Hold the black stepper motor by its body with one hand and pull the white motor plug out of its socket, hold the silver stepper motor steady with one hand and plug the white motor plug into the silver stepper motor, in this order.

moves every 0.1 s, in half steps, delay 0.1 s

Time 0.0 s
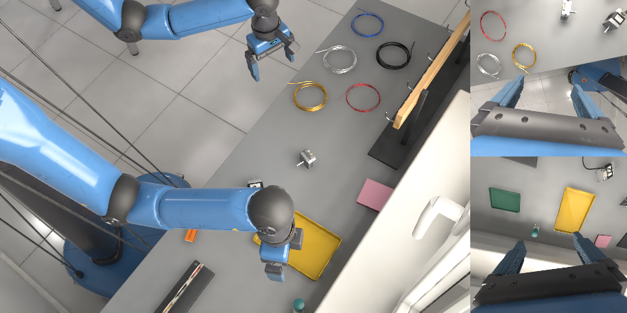C561 R498742323506600499519500598094e421710342 L497750449507600498414505449094e414706454

hold
R500504500 L500504500
R500514500e500516500 L500514500e500516500
R500528500e500532500 L500528500e500532500
R500542500e500542500 L500542500e500542500
R500550500e498544501 L500550500e498542501
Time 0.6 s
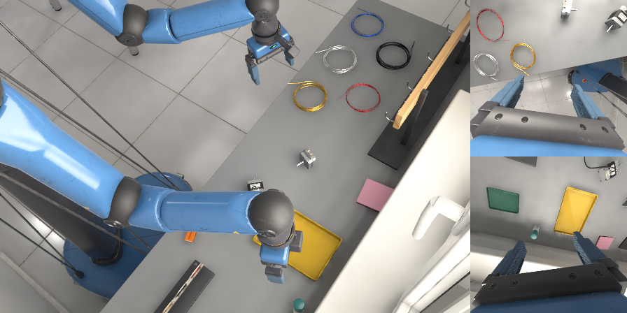C561 R498747323506600499519500598094e421713342 L496755449507600498414505449094e414709454

R500550500e497542502 L500550500e498542501
R500542500e498540501 L500542500e500540500
R498540501e498540501 L498540501e500540500
R498540501e500540500 L498540501e500540500
R500538500e500540500 L498538501e500540500
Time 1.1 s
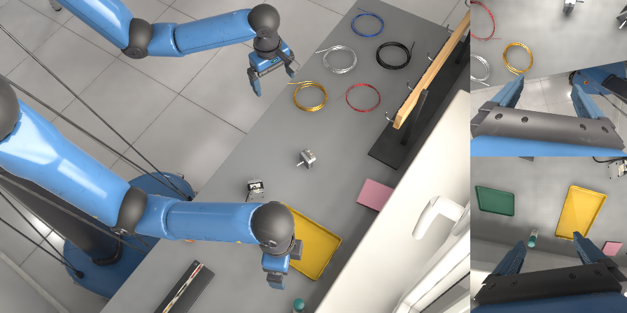C561 R498760323506600499519500598094e421725342 L497768449507600498414505449094e414721454

R500536500e500540500 L500536500e500540500
R499538498e500540500 L500538500e500540500
R499538498e500540500 L500538500e500540500
R500532500e502540499 L499532498e502540499
R498520501e504532500 L499518498e502532499
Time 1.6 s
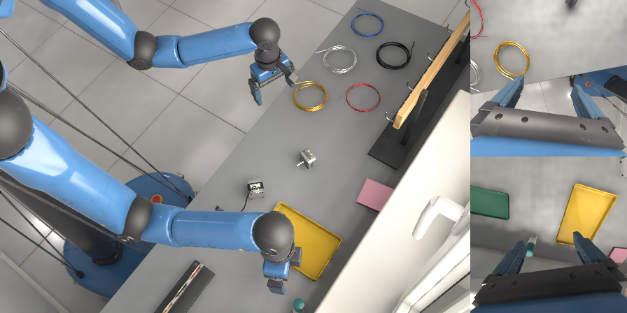C561 R498771323505600499519500598094e421736342 L497779449507600498414505449094e414732454

L500506500
R500498500
hold
hold
R495516512 L493504488493502500500
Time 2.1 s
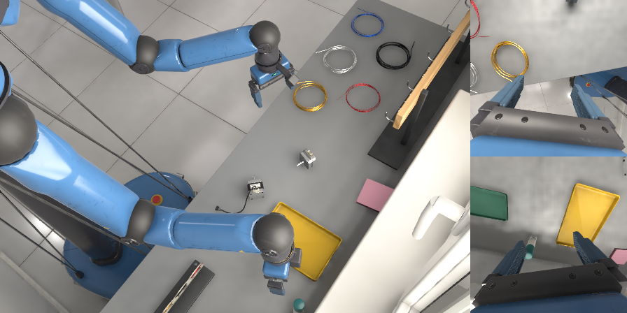C561 R498772323506600499519500598094e421740342 L497780449507600498414505449094e414736454

R489530529 L488510472483506498500
R480536560500506500500 L478516450469512495500
R471536590500516500475 L470518427457516493486
R466528610503534501500 L464520417450518490500
R467514614504554502460 L464522414446518487471
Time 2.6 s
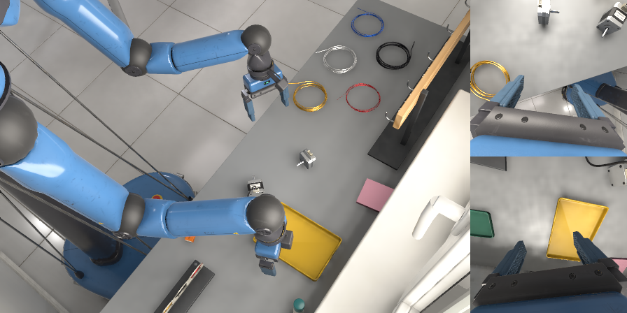C561 R493781339505600499528500596094e414742347 L491784436510595471409496458094e408739455

R468504616504566502460 L467522411445518485500
R469500618504570502460 L468522410445516485475
R471496618504572502460 L469524411446516483500
R474496615504572502500 L470524413445514481500
R478502594502570503500 L475524417447512480500
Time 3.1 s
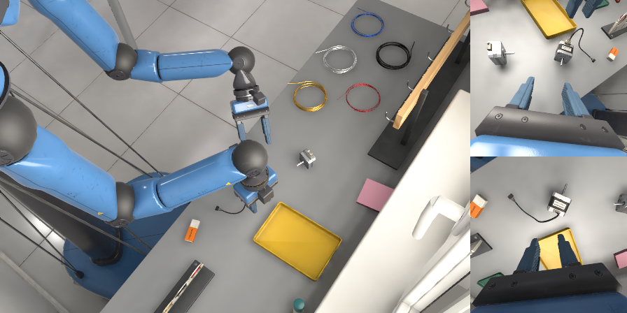C561 R484781371503600499580498560030e408744354 L482790412513568428403494476056e396743456

R483508570502568503500 L480526426452510481500
R492506537504554502500 L488522447464506486500
R499504510503534501500 L496516470478504490500
R500502500501516502500 L499508487490502494500
R500500500501506502500 L500502496
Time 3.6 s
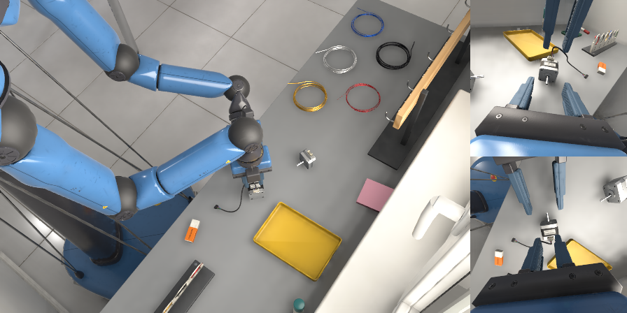C561 R481783383500600499599500517026e408744358 L479796397515538409401500484056e396743455

hold
hold
hold
hold
hold
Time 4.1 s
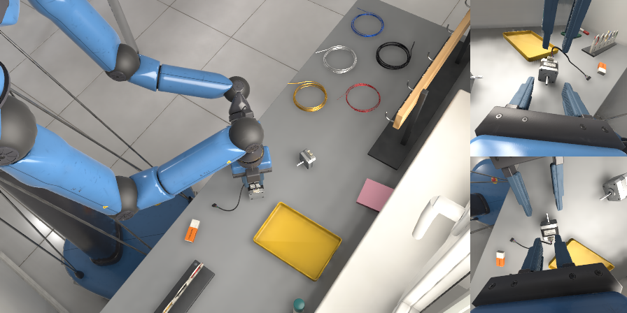C561 R481783384500600500599500515026e409744358 L479796397515538409401500484056e397743455

hold
hold
hold
hold
hold
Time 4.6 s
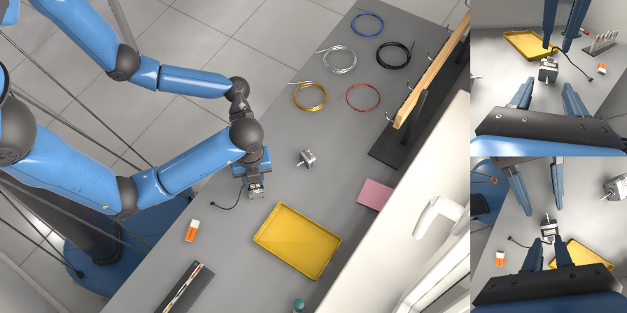C561 R481783384500600500599500515026e408744358 L479796397515538409401500484056e397743455

hold
hold
hold
R500502500 L503494494500500500494
R500508500 L506488487
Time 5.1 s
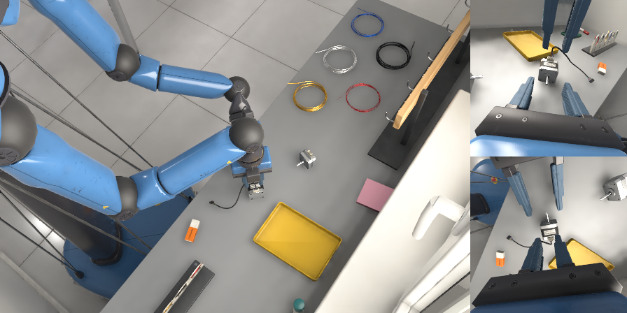C561 R481783384500600500599500515026e408744358 L479796397515538409401500484056e397743455

R500512500 L508496477
R500514500 L507510468
R503514501 L506516462
R503512501 L507514464
R504510500 L504510475
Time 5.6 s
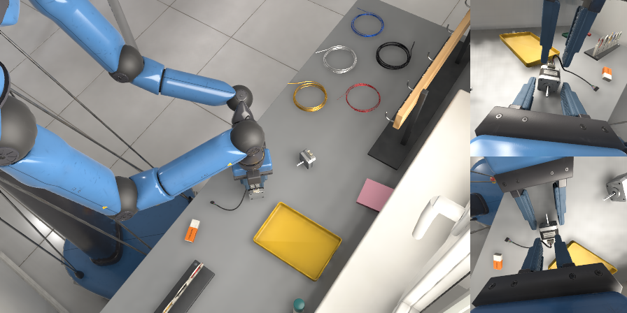C561 R481786384499600500599501515026e408744357 L481797389515538409401500484050e400742453

R503508498 L503506485
hold
L499500498
hold
L500500500500500500460
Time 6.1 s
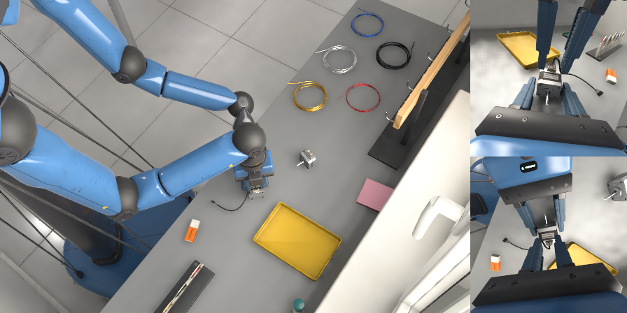C561 R482787383500600500599500515026e408744357 L482798386515538409401500484050e402741451

L500500500500500500460
L500500500500500500460
hold
hold
L500498500500500500490
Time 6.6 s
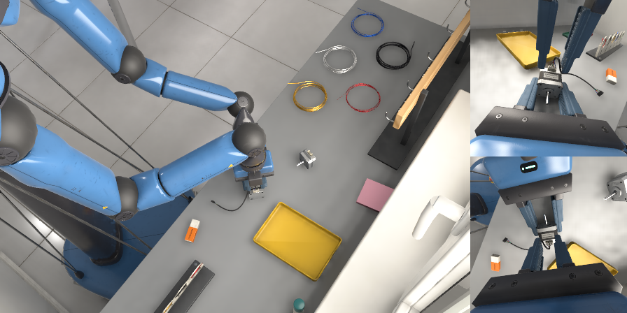C561 R482787383500600500599500515026e408744357 L482798386515538409401500484042e402741451

L500498500500500500490
L500498500500500500490
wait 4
R498506497500500500496
R500512496
R500512496
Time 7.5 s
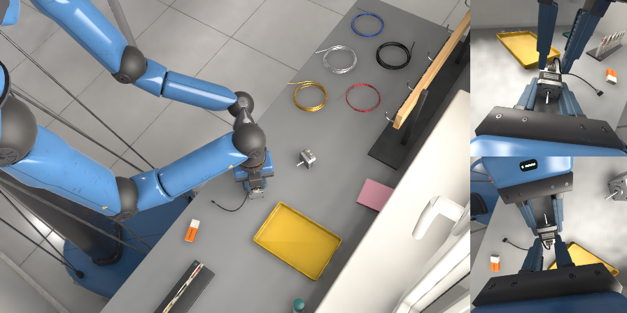C561 R482788383499600500599501515026e408744357 L482798386515538409401500484042e402741451

R499508498
hold
hold
R500500500499500498478
hold
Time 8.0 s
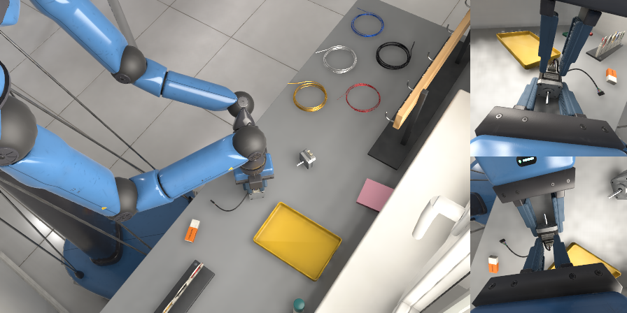C561 R482790383500600500599500515015e408744357 L482798386515538409401500484042e402741451

hold
hold
hold
hold
hold
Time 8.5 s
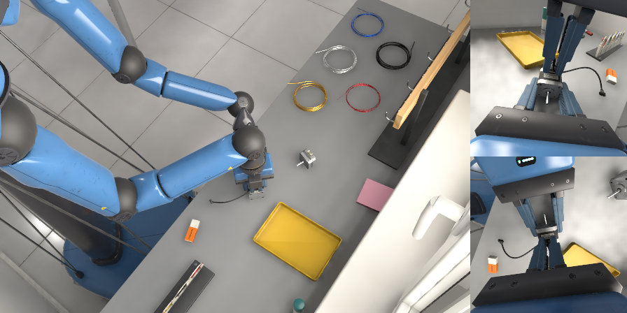C561 R482790383500600500599500515010e407744357 L482798386515538409401500484042e402741451

hold
hold
R498498501
hold
hold
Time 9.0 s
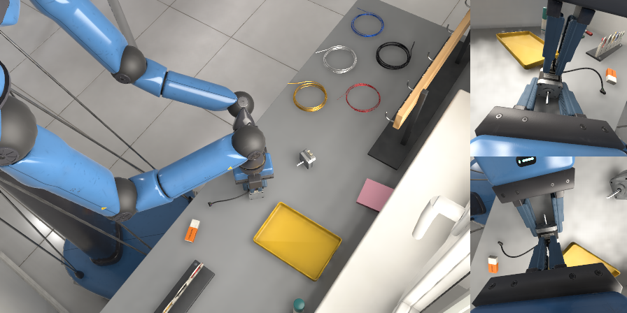C561 R482790383500600499599500515010e407744357 L482798386515538409401500484042e402741451

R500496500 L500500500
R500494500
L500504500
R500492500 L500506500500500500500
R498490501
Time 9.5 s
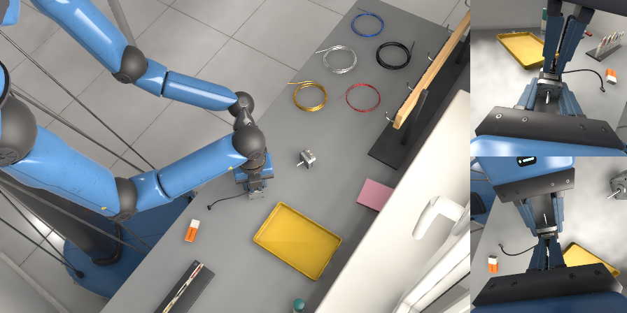C561 R482790383500600500599500515010e408744357 L482798386514537408401500484042e402741451

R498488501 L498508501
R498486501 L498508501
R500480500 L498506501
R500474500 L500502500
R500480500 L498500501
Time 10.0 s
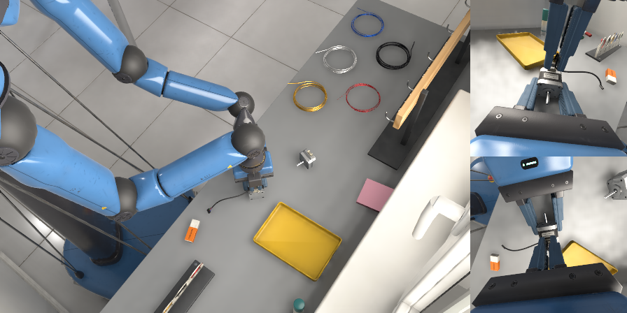C561 R482787383500600500599500515010e408744357 L482798386514537408401500484042e403741451

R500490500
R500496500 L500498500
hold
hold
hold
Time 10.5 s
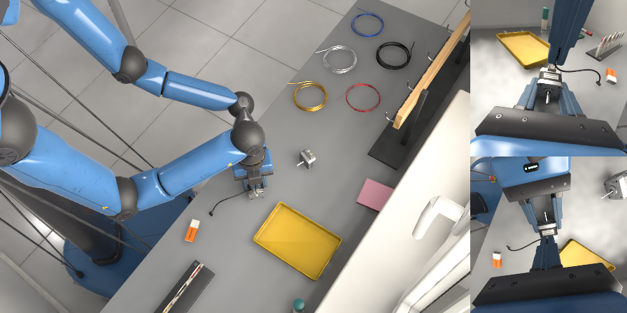C561 R482785383500600500599500515002e408744357 L482798386514538409401500484042e402741451

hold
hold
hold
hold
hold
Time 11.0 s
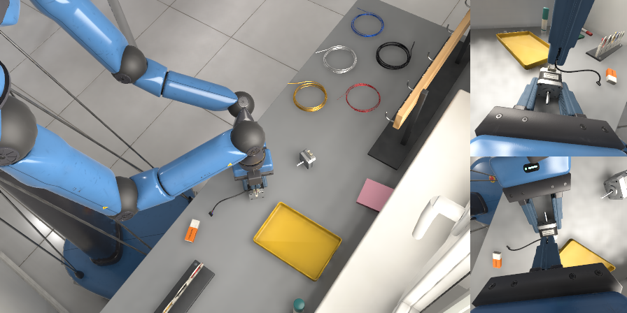C561 R482785383500600500599500515002e408744357 L482798386515538409401500484042e402741451

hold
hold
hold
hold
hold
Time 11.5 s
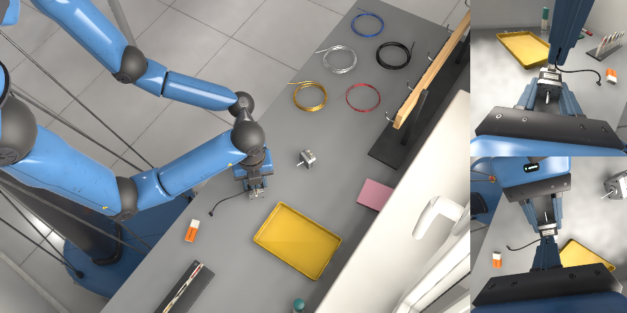C561 R482785383500600500599500515002e408744357 L482798386514538409401500484042e402741451

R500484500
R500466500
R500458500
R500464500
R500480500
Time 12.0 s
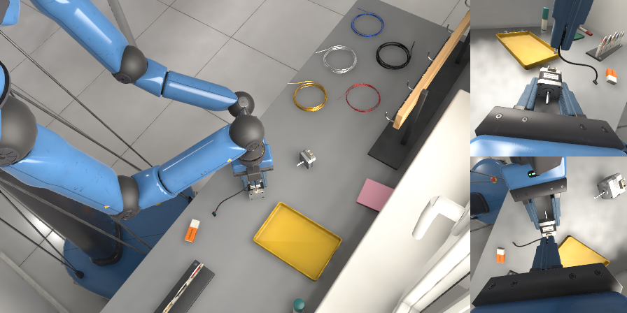C561 R482778383500600500599500515002e410743358 L482798386514538409401500484042e402741451

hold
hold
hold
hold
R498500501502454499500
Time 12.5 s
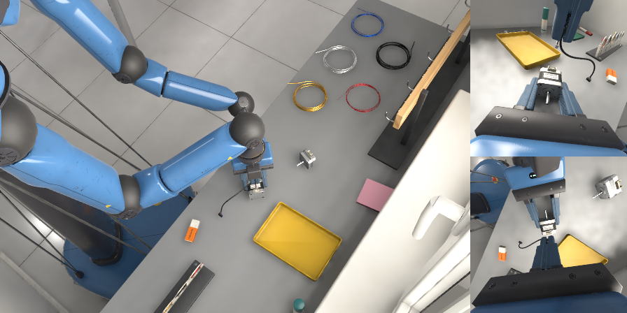C561 R482777383500600500599500515002e411743358 L482798386514538409401500484042e402741451

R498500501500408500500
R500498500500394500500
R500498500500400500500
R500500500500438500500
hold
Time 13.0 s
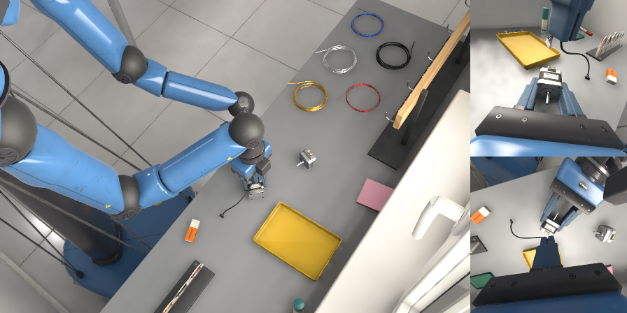C561 R482776383501600500559500581002e410743358 L482798386514538409401500484042e402741451

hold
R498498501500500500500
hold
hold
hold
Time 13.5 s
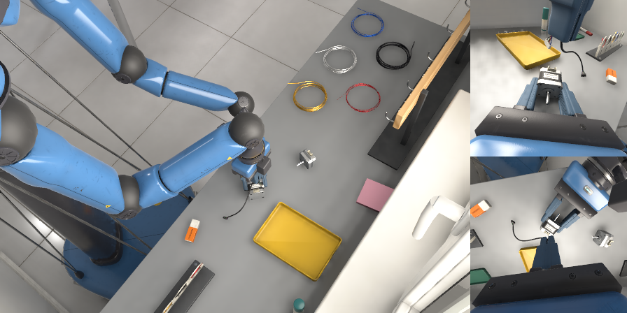C561 R482776383500600500556500583002e410743358 L482798386514538409401500484042e402741451

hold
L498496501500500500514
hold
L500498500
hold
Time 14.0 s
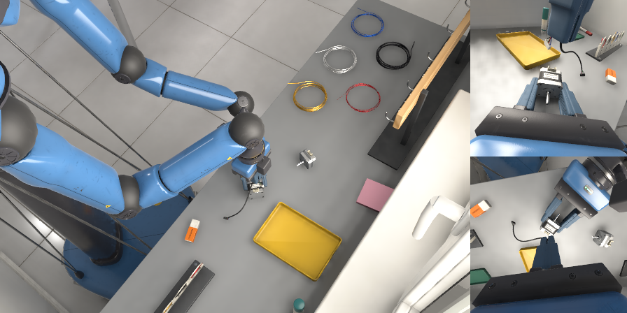C561 R482776383500600500556500583002e410743358 L482798386514538409401500484042e402741451

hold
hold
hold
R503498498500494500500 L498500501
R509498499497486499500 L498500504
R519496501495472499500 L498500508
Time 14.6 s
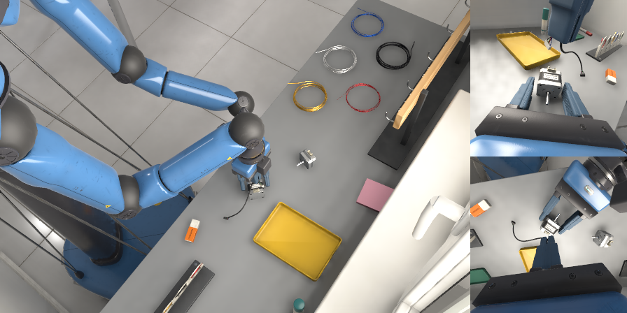C561 R482776383500600500554500584002e411743358 L482798386514538409401500484056e402741451

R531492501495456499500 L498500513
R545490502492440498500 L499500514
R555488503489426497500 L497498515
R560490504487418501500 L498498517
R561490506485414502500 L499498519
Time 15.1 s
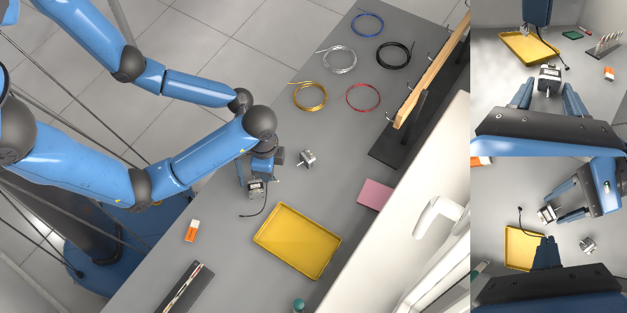C561 R492774383503600494510506599002e419740361 L481798389514538409401500484056e401741453

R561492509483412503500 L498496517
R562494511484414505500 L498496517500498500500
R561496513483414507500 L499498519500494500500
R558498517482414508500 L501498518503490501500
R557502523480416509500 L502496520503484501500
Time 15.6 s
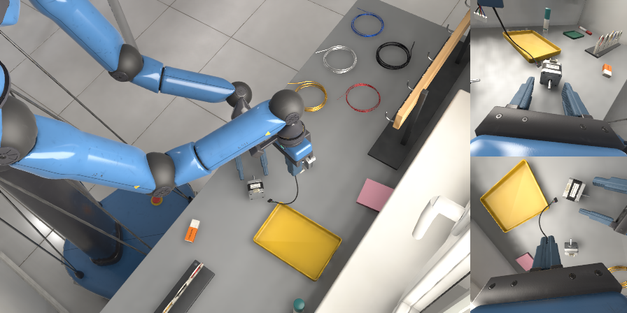C561 R510773386508598483434518573002e432733367 L481797394516538409402500482056e399742454

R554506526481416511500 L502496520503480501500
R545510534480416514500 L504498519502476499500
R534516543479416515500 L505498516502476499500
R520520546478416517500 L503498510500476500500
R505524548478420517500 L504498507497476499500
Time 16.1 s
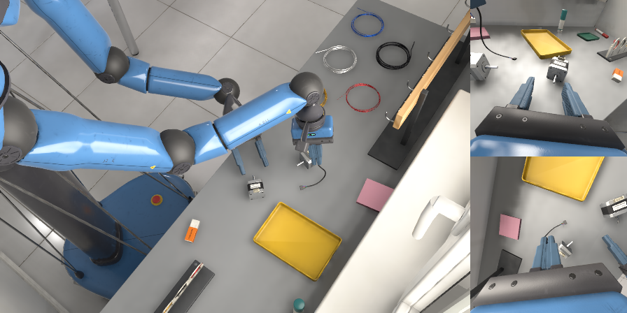C561 R523776394514595473401514499002e443723376 L482797399533540415407500464056e388745455

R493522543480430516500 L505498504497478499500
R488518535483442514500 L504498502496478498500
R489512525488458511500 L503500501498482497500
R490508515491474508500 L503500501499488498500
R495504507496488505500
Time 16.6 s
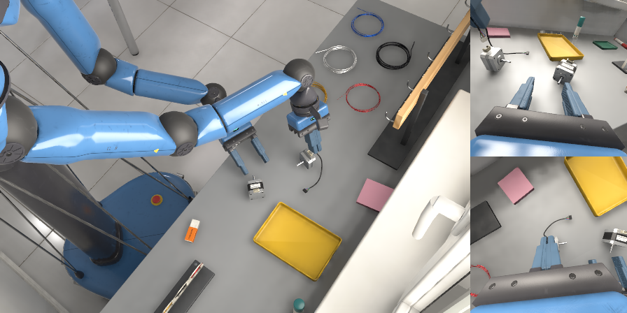C561 R522781405518592466419494442002e443719384 L483797401550538422416500446056e379746456

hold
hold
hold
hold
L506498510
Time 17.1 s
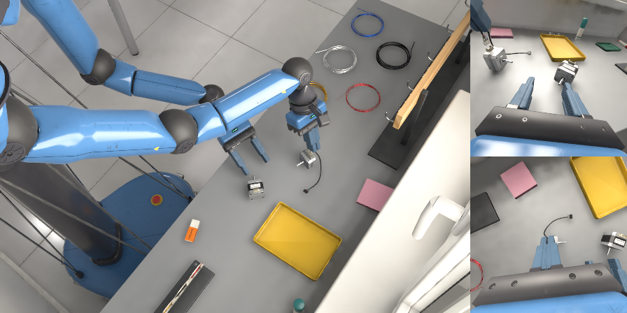C561 R521782406518592465422491437002e443719385 L483797401552538423417500444056e379746456

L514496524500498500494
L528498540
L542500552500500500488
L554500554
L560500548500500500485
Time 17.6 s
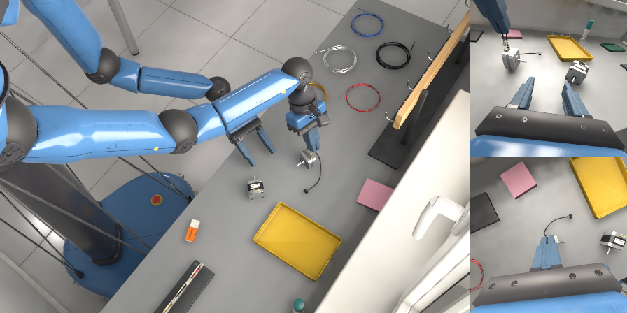C561 R521782406518592465422492438002e443719385 L489796409553538424418500443056e384746456

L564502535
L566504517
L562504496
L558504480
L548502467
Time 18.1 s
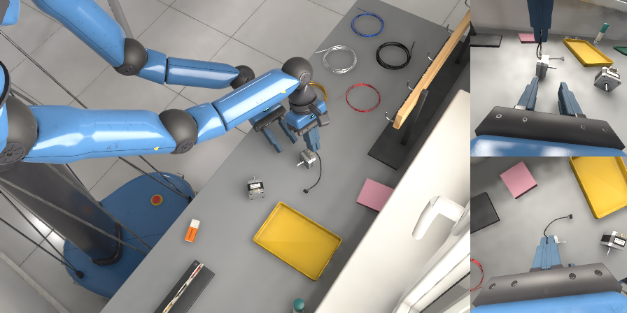C561 R521782406518592465422492438002e443719385 L507797416552537423418500443041e404741458

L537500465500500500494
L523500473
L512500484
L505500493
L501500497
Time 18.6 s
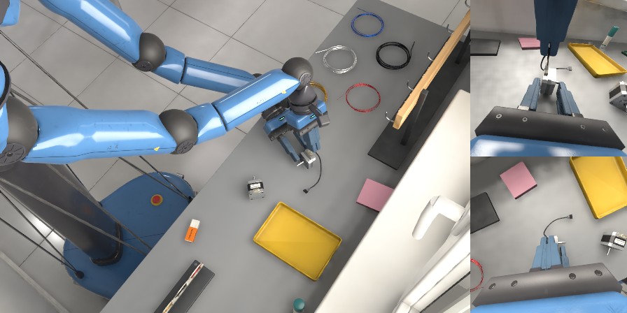C561 R521782406518592465422492438002e443719385 L516798409553537423418500443035e416735455

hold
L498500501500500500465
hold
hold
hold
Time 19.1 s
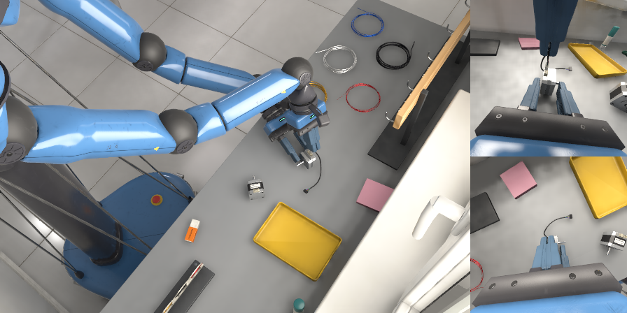C561 R521782406518592465422492438002e443719385 L516798408553537423418500443034e417734455

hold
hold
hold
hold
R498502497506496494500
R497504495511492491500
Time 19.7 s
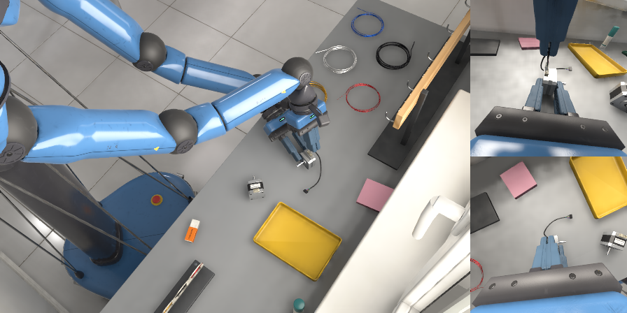C561 R521782406519592466423492437002e443719385 L516798408553537423418500443025e417734455

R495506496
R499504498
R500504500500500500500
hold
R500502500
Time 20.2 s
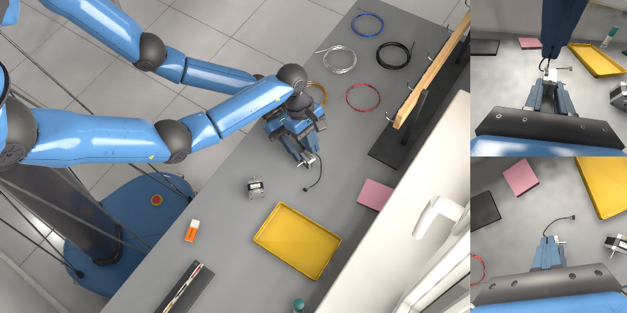C561 R521783405523593470424498435002e439724381 L516798408553537423418500443025e417734455

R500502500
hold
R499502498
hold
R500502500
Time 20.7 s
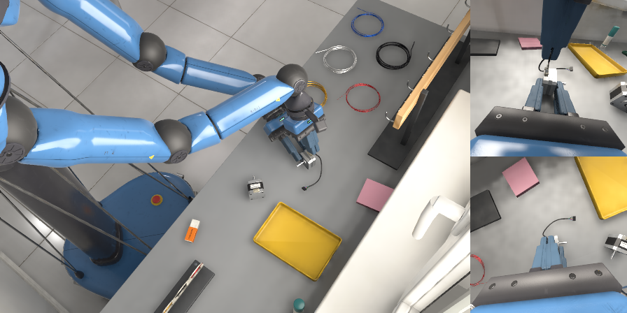C561 R521784405523593470424498435002e439723381 L516798408553537424418500443025e417734455

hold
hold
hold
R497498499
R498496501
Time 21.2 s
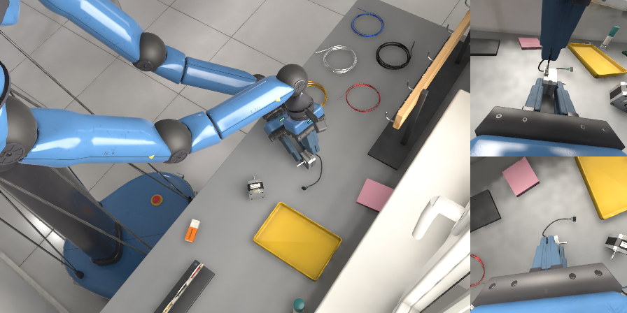C561 R521784405523593470424498435002e439723381 L516798408553537424418500443025e417734455

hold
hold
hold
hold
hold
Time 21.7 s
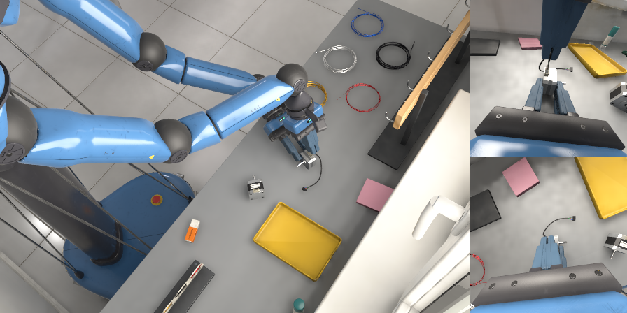C561 R521783405523593470424498435002e439723381 L516798408553537423418500443025e417734455

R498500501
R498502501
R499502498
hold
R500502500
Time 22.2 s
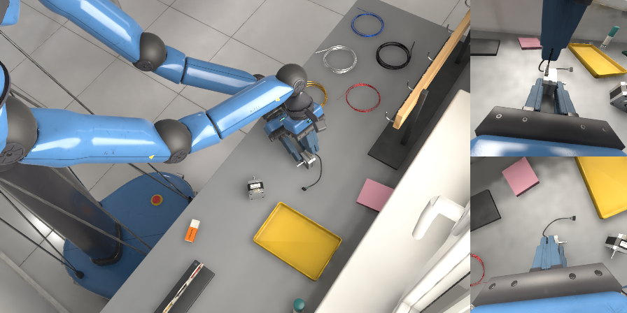C561 R521783405523593470424498435002e439724381 L516798408553537423418500443025e417734455

hold
R500502500
hold
hold
hold
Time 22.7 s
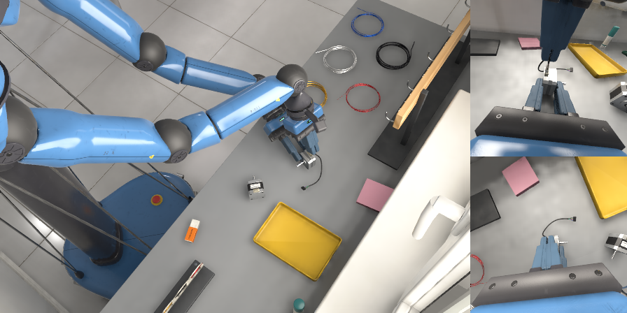C561 R521784405523593470424498435002e439723382 L516798408553537423418500443025e417734455

hold
hold
R499502498
hold
R500502500
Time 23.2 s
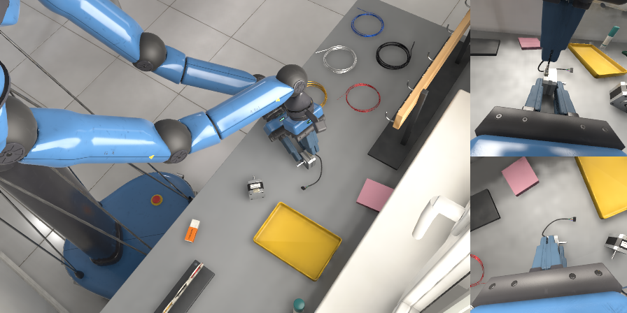C561 R521784405523593470424498435002e439723381 L516798408553537423418500443025e417734455

R500502500
hold
R499504498
hold
hold
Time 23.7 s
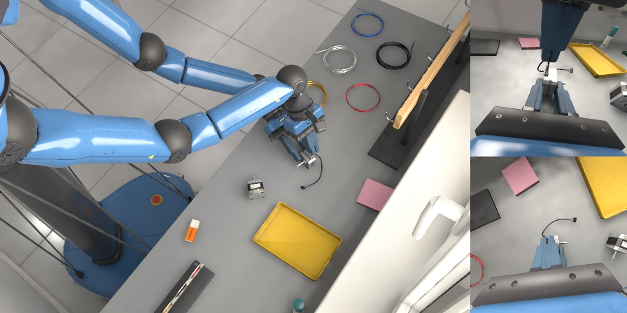C561 R521784405523593470424498435002e439723381 L516798408553537424418500443025e417734455

hold
hold
hold
hold
R499504498
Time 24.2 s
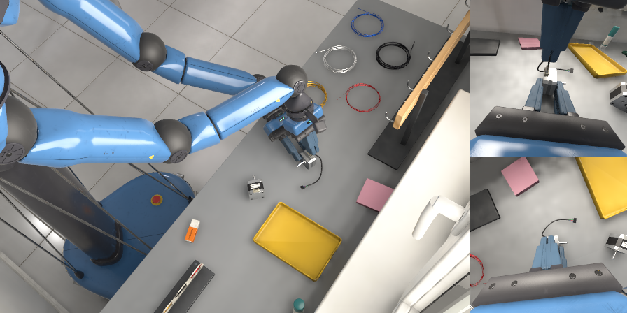C561 R521784405523593470424498435002e439724381 L516798408553537424418500443025e417734455

hold
R499506498
hold
hold
R499508498
